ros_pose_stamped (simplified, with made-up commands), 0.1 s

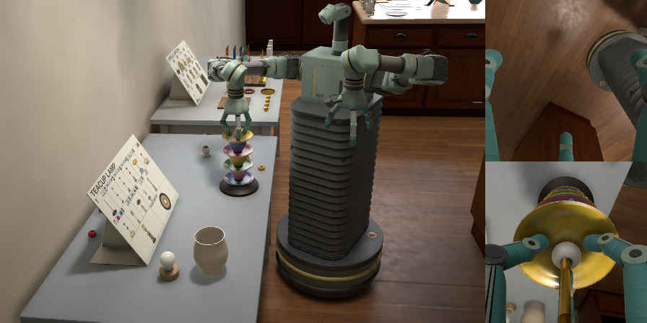R 545 -171 977, 0 0 -100, -21 98 0, 45, tips 0 -31 147, 26 15 147, -26 15 147. L 503 259 1071, 0 0 -100, 0 -100 0, 142, tips 0 82 147, 71 -41 147, -71 -41 147. Base. Camera 1850 778 1704, -72 -51 -47, -57 82 -3
right_pose: {position: {x: 0.5446, y: -0.1705, z: 0.9766}, orientation: {x: -0.108, y: 0.994, z: 0.001, w: 0.001}}
right_gripper: {position: 0.0450}
right_thumb: {thumb_x: 0.0000, thumb_y: -0.0309, thumb_z: 0.1468}
right_index: {index_x: 0.0262, index_y: 0.0152, index_z: 0.1467}
right_middle: {middle_x: -0.0263, middle_y: 0.0150, middle_z: 0.1467}
left_pose: {position: {x: 0.5030, y: 0.2589, z: 1.0709}, orientation: {x: 1.000, y: 0.000, z: -0.001, w: 0.000}}
left_gripper: {position: 0.1421}
left_thumb: {thumb_x: 0.0000, thumb_y: 0.0820, thumb_z: 0.1466}
left_index: {index_x: 0.0711, index_y: -0.0410, index_z: 0.1465}
left_middle: {middle_x: -0.0711, middle_y: -0.0410, middle_z: 0.1465}
base: {forward: 0.0000, left: 0.0000, turn_left: 0.000}

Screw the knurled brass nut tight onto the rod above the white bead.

right_pose: {position: {x: 0.5446, y: -0.1706, z: 1.0013}, orientation: {x: -0.108, y: 0.994, z: 0.000, w: 0.001}}
right_gripper: {position: 0.0455}
right_thumb: {thumb_x: 0.0000, thumb_y: -0.0312, thumb_z: 0.1469}
right_index: {index_x: 0.0262, index_y: 0.0156, index_z: 0.1470}
right_middle: {middle_x: -0.0266, middle_y: 0.0151, middle_z: 0.1468}
left_pose: {position: {x: 0.5030, y: 0.2587, z: 1.0709}, orientation: {x: 1.000, y: 0.000, z: -0.001, w: 0.000}}
base: {forward: -0.0001, left: -0.0001, turn_left: 0.000}
